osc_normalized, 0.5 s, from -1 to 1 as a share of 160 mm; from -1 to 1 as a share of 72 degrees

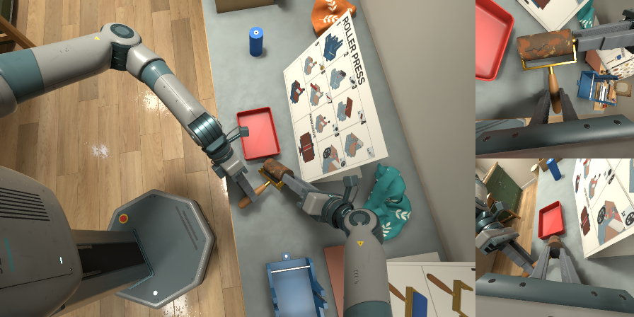R 634 -120 107, -12 70 -70, 71 -43 -55, 24. L 515 -96 53, 12 -70 -71, 12 -70 71, 23. Base. Camera 458 -199 890, 9 26 -96, 87 -49 -5

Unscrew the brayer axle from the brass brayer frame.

[-0.001, -0.002, 0.004, 0.033, -0.213, 0.216, 1.00, 0.000, 0.000, 0.000, 0.000, 0.000, 0.000, 0.79, 0.000, 0.000, 0.000]
